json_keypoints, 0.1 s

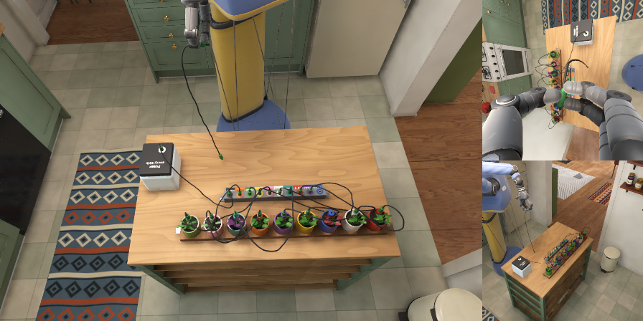R 533 -497 1491, 30 -25 -92, -75 54 -39, 3, tips 0 -14 158, 15 10 160, -15 13 160. Base. Camera 1199 -736 2071, -45 23 -87, 52 85 -4
{"arm": {"points": [496.9, -466.7, 1601.9, 541.4, -502.9, 1495.9, 524.4, -490.7, 1487.1], "thumb": [0.0, -13.6, 158.1], "index": [15.2, 10.5, 159.6], "middle": [-15.2, 12.7, 159.9]}, "base": [0.0, 0.0, 0.000]}

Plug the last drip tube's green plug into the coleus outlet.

{"arm": {"points": [491.1, -467.1, 1563.5, 550.5, -492.4, 1461.8, 534.4, -485.1, 1452.6], "thumb": [0.0, 8.3, 142.1], "index": [15.2, -7.4, 148.5], "middle": [-15.2, -7.3, 147.9]}, "base": [0.0, 0.1, 0.000]}
